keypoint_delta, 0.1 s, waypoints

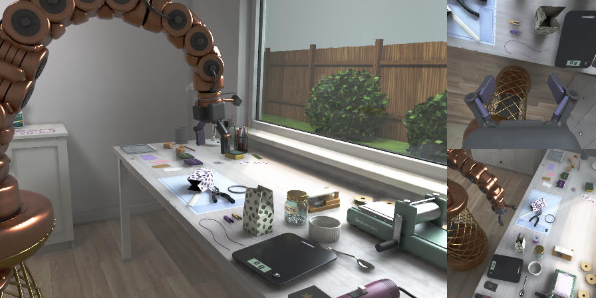R -25 214 970, 8 99 11, 65 4 -76, 96. Camera 463, 0 22 98, 100 -2 0

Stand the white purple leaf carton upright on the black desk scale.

R491506526500498505509500514
